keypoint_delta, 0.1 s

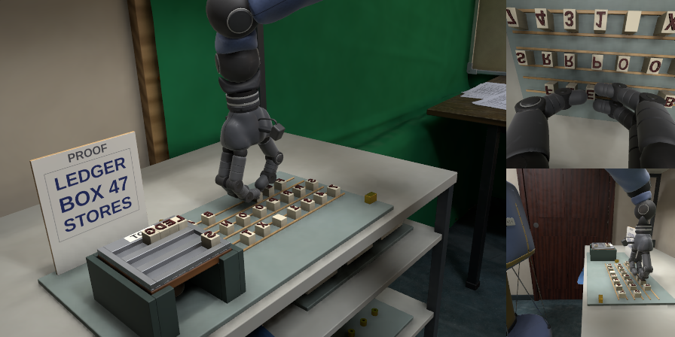R -16 393 872, 7 99 8, -70 10 -70, 9, tips 0 -17 160, 15 15 161, -15 15 162. Base. Camera 421, -2 37 93, 100 5 0

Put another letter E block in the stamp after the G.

R500501500494500494507499506t500501497i500499499m500498497 B500500500
